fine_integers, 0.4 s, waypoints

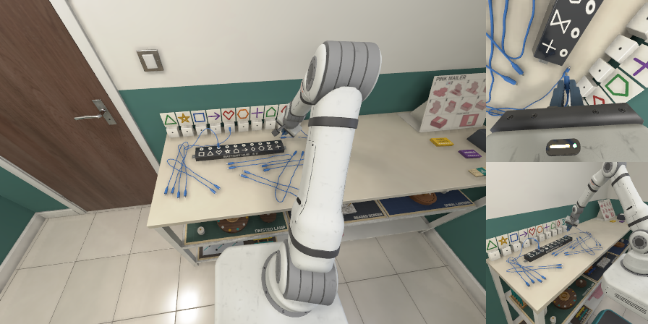R 675 -132 102, 50 -10 -86, 70 63 34, 10. Base. Camera 0 143 687, 64 -6 -76, -9 -100 0
67524,-13235,10229,11552,23447,1902,1025,0,0,0

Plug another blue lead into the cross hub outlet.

67028,-11034,10945,5093,23624,624,7,8,0,-1
